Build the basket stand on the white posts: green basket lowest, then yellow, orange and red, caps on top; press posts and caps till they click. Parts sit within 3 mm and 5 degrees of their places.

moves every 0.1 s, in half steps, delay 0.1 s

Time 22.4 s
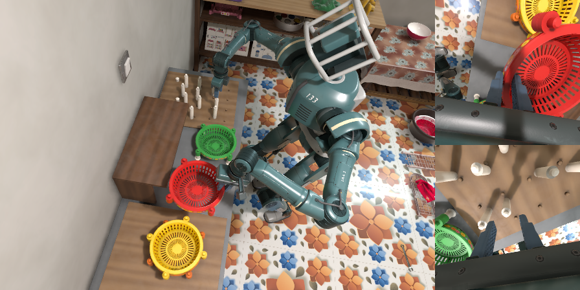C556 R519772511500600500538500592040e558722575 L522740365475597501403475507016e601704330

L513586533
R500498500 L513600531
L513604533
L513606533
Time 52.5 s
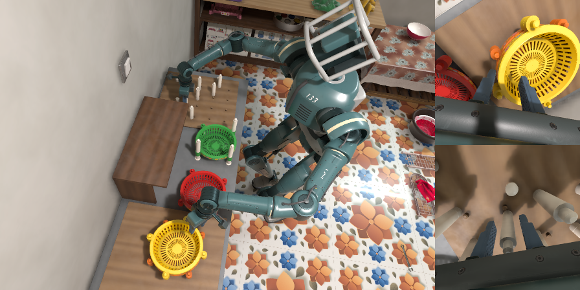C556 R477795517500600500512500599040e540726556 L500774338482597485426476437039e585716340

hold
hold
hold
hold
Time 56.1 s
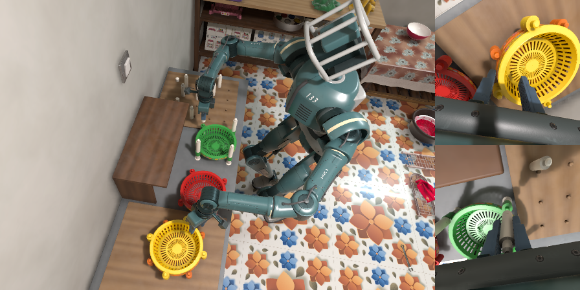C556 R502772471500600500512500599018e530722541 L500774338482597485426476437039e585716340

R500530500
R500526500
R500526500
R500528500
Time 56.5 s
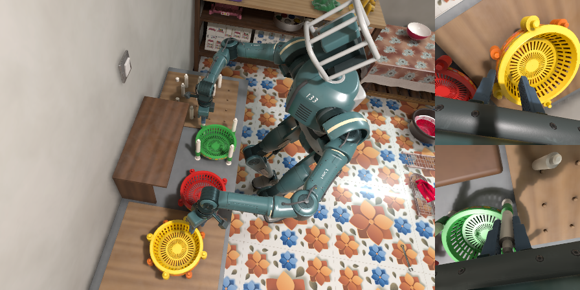C556 R502779471500600500512500599018e531725540 L500774338482597485426476437039e585716340

R500528500
R502532500e502506500
R502542500
R502544500
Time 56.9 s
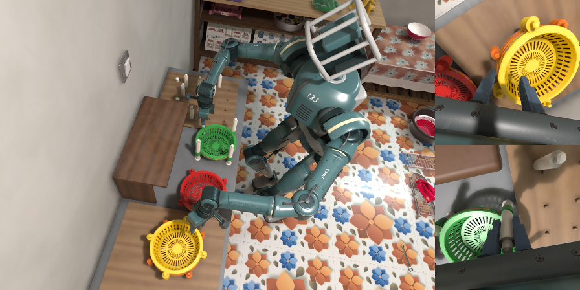C556 R502781471499600500512500599018e531725540 L500774338481597485426476437039e585716340

hold
hold
R502522500 L494518499
R500504500500500500521 L494534499
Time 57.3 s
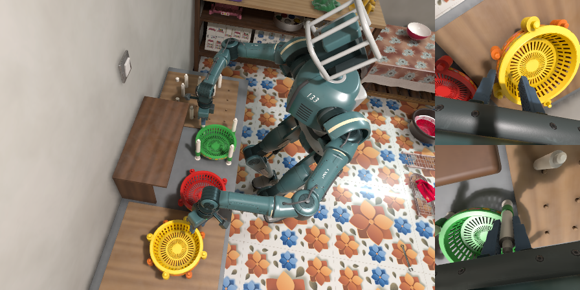C556 R502781471500600500512500599018e531725540 L500774338481597485426476437039e585716340

R500500500 L494546501
L496546500498500500500
L500540500
R500496500 L500530500500500500460
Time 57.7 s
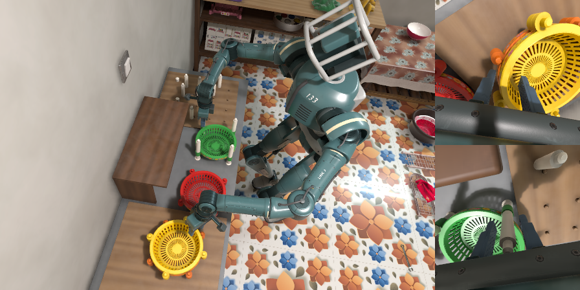C556 R502781471500600500512500599039e531725540 L499783338482597484426476437039e584719341

R500480500 L500516500
R500460500
R500436500 L500500500
R500422502
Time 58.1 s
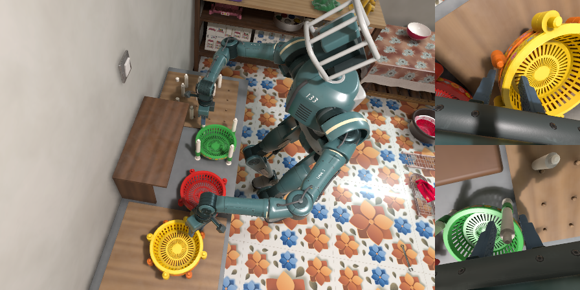C556 R503775471500600499512501599039e530724541 L499786338482597485426476437039e583721342

R497426514
R495444528
R494470538
R494488540 L500496500
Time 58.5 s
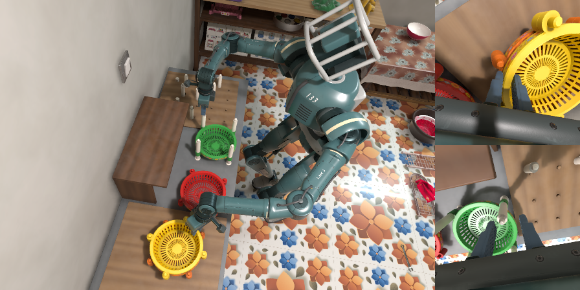C556 R502762475500600499512501599039e530718543 L499786338482597485426476437016e583721342

R491500547 L500478500
R490504557e522488544 L500454502
R487510577e531490555 L501424508
R485516595 L504404517
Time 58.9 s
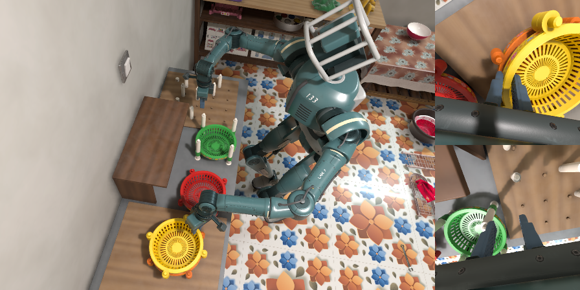C556 R500761485500600499512501599039e533716550 L499780338482597485426476437016e584719341

R484524603 L509394533500504500500
R484522603 L514398548500510500500
R482524603 L517398556500512500500
R482522603500502498500 L519400558500510500500e500454496
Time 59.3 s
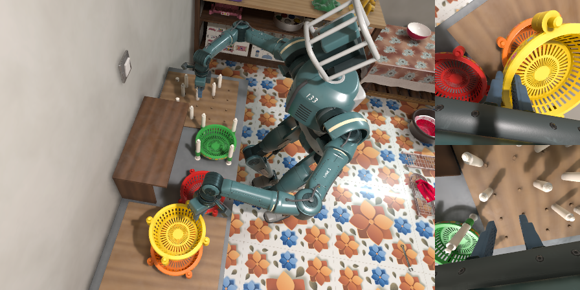C556 R497766507500600499512501599039e543716563 L501759346481597485423476441016e585711339

R485522593 L516406562500510500500
R486520581 L516414562500510500500
R491522553 L517434558500510500500
R495522530 L517454554500510500500
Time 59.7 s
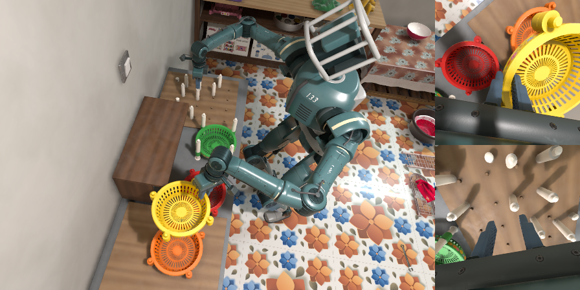C556 R493770525501600499513501599039e551715571 L505740358480597486419476447016e585702339

R499518512 L515476550500508500500
L512490547500506500500
L515496554500508500500
L518498564500512500500
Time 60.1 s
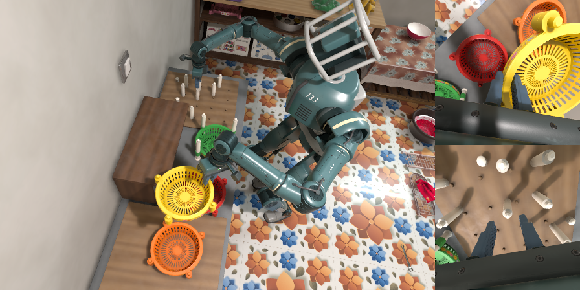C556 R493773528500600500513500599039e553715573 L508735369479597487416476451016e584700340

L524500585500514500500
L528502601500516500500
L531500612500518500500
L533500612500518500500
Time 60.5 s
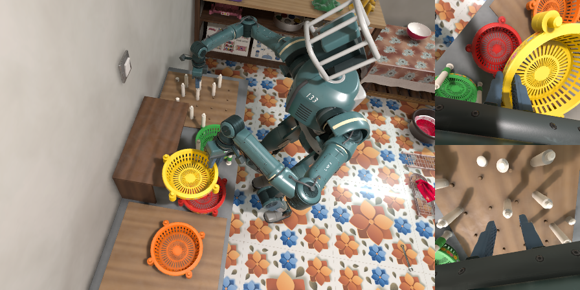C556 R493773527500600500513500599039e553715573 L513735387478597489412475460016e581700343

L533500614500518500500
L533500614500520500500
L533500614500520500500
L533502614500520500500e456490558
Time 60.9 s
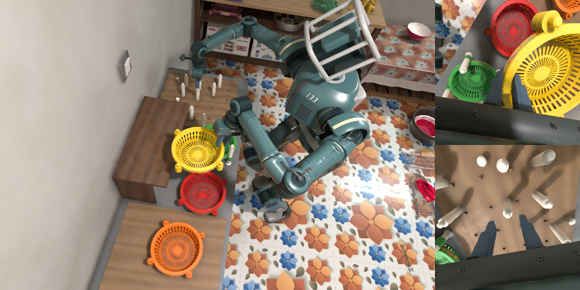C556 R493773527500600500513500599039e553715573 L520735411476597492407475473016e573699351

L531508612500518500500e458490562
L531512612502518500500
L533518614502520500500
L532524608500522502500
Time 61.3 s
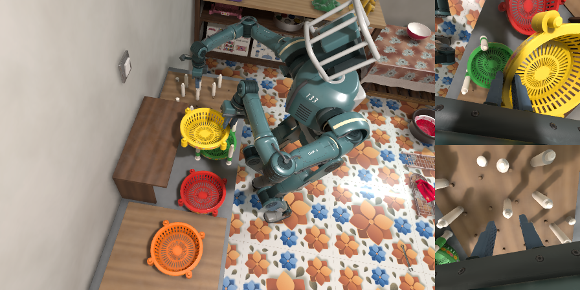C556 R493773527500600500513500599039e553715573 L527737434476597496404475486016e563697364

L524540585500516502500
L516556560502508500500
L509560529
L503550508
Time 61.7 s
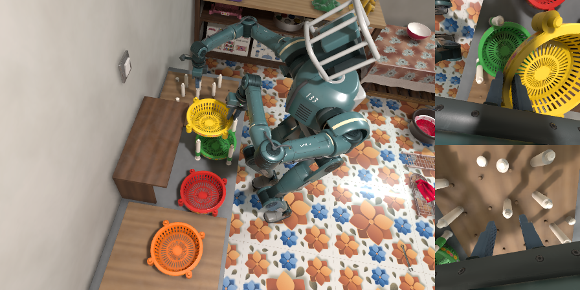C556 R493773527500600500513500599039e553715573 L532746451475597498403475495016e557700377

L500528500
L500510500
L500500500
hold
hold
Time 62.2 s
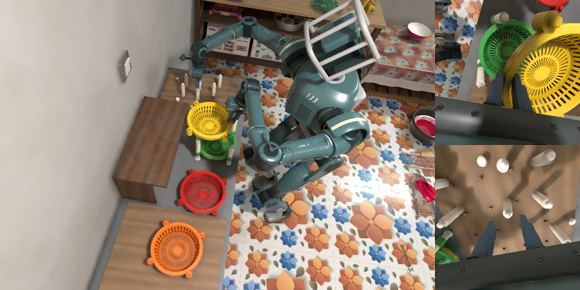C556 R493773527500600500513500599039e553715573 L532751451475597499403475495016e557704377

hold
L516510502
L532522503500498500500
L542530504
L540532504500496498500
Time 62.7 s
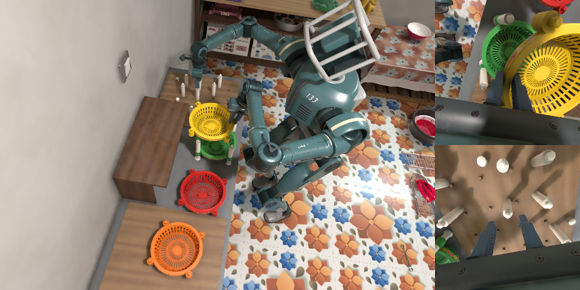C556 R493773527500600500513500599039e553715573 L535753451475597499403475494016e557705377

L530532503
L518530504
L508530501
L502530500
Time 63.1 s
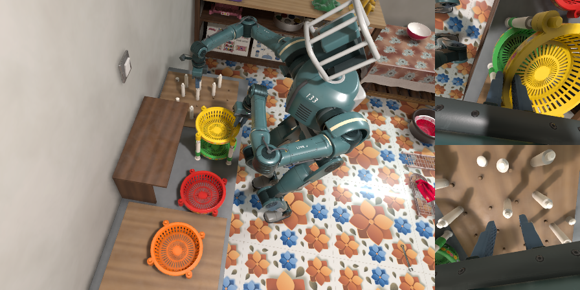C556 R493773527500600500513500599039e553715573 L542760452476597498403476492016e557709377

L500528500
L500526500
L500516500
L500508498
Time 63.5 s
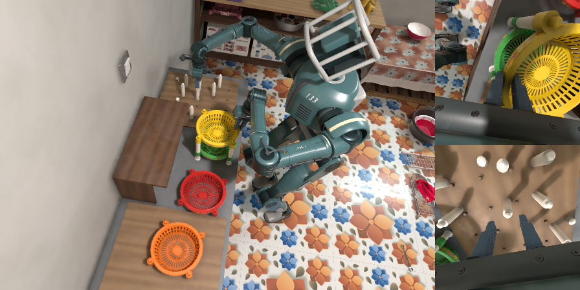C556 R493773527500600500513500599039e553715573 L542765452476597498403476493016e557711378

hold
hold
R498516500 L500504498
R498536500 L500500498500500498524
R500556500
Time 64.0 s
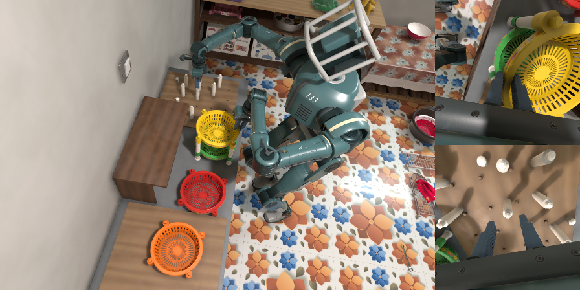C556 R493774527500600500513500599039e552716573 L542765452476597498403476493016e557711377

R500566500502500502500 L498500500
R500570502
R498564502e493514491 L500496500
R500550500e495508493 L500478498
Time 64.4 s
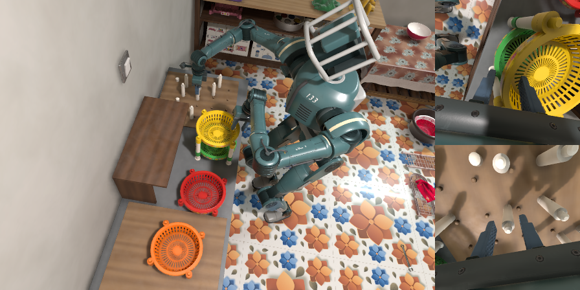C556 R493787528500600501513500599039e552719571 L542765452476597498403476493040e557712377

R500536500500500500460 L499460494
R500520500 L492448475
L486448452500502500500
L477458423
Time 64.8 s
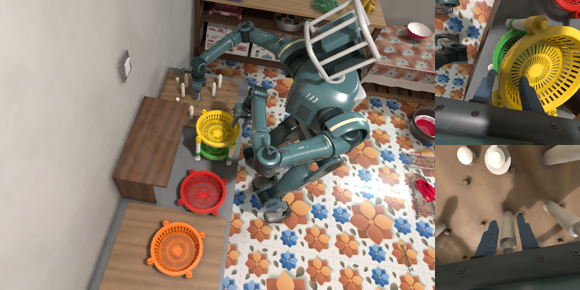C556 R493795528500600500513500599027e551721570 L541759450477597498403476493040e558708375

L475474407500504500500
R500498500 L475486409
L479492424498502500500
L480500434498502500500
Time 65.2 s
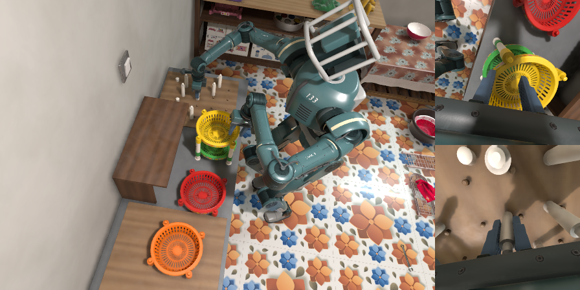C556 R493795528500600501513499599019e551721570 L537752433476597499403476495040e565705360

R500496500 L482506434
R502480496 L479516422500502500500
R505458488 L473522405500504500500
R513438467 L470528395500504500500
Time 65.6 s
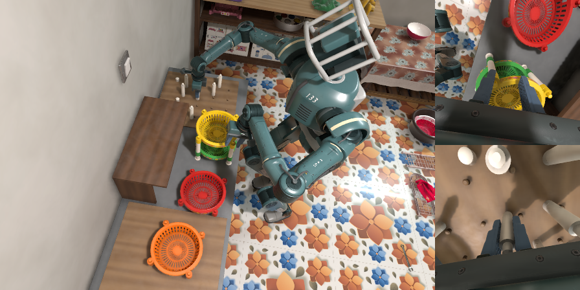C556 R493793528500600501513500599019e551721571 L532753418476597499403476497040e574706349

R521428444 L470528395500504500500
R531426425 L470528395500504500500
R536430415 L470528395500504500500
R536434413 L470528395500504500500
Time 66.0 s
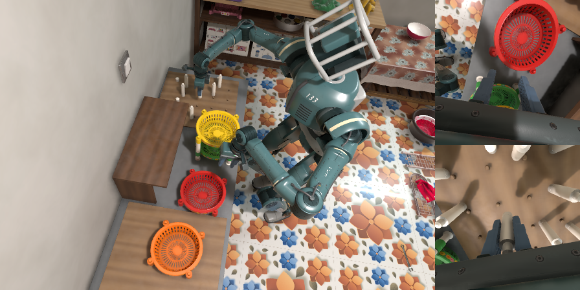C556 R497779517499600500513500599019e550718570 L526759396476597500403476500040e587709338

R537432411 L470528393500504500500
R537432411e458486458 L470528393
R537432411500500500500e456484454 L470528395500504500500
R536436413e455486445 L472528397
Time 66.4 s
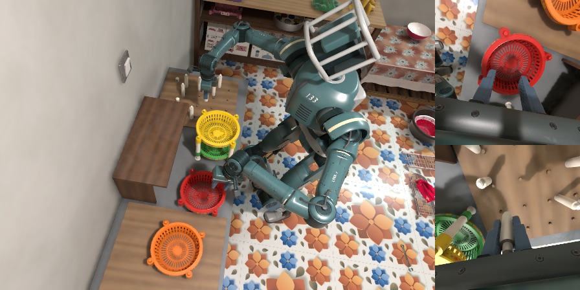C556 R505765498500600500513500599019e542716563 L520765374476597501403476502040e596711332

R537438409e452482435 L470526395498504502500
R539444405e453478429 L470528393498504502500
R542454402e455468423 L470528395500504500500
R542466398e458468414 L468526394500504500500
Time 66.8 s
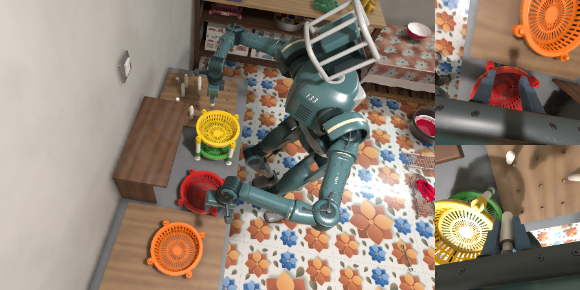C556 R513752480500600500513500599019e533713550 L514771351476597501403476505040e600713331

R542476394e463464408 L470526397500504502500
R544482396500500500500e471460407 L473526405500504502500
R544480396 L476524417
R544480394 L482524440498502500500
